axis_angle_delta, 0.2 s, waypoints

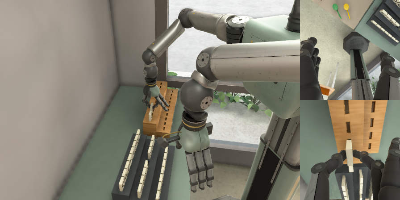R 373 -516 946, -1 -1 -100, -88 48 0, 6, tips 0 -13 144, 23 88 141, 0 10 146, -23 88 141. L 478 164 1250, 0 0 -100, 0 -100 0, 126, tips 0 76 145, 23 -74 147, 0 -74 147, -23 -74 147. Base. Camera 712 567 1796, -24 -78 -58, -95 31 -2

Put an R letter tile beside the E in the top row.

right position: 0.0 0.1 -0.7; gripper: 0.0; thumb: 0.0 1.4 -0.6; index: 0.0 0.2 -0.1; middle: 0.0 -2.1 -1.1; ring: 0.0 0.2 -0.1
left position: 0.0 0.0 0.0; rotation: -0.67 -0.68 -0.31 0.1
base: 0.0 0.0 0.0
